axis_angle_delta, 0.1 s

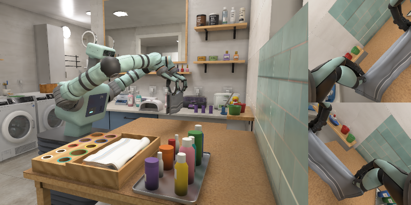R 598 33 202, 0 -1 -100, 100 -4 0, 1, tips 14 34 103, 18 48 105, 5 46 105. L 606 211 203, 0 0 -100, -100 5 0, 1, tips 13 -35 103, 18 -49 105, 4 -47 104. Base. Camera 881 -1071 307, -33 94 -14, 94 33 0

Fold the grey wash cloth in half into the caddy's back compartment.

right position: 0.1 -0.3 0.0; rotation: 0.97 0.24 0.01 0.2; gripper: 0.0; thumb: 0.3 3.0 -1.7; index: -0.2 -2.3 -1.1; middle: -0.1 -0.9 -0.5
left position: 0.1 -0.3 0.0; rotation: 0.99 0.13 -0.06 0.2; gripper: 0.0; thumb: 0.4 -2.9 -1.7; index: -0.1 2.2 -1.1; middle: 0.0 1.0 -0.5
base: 0.1 -2.3 0.0
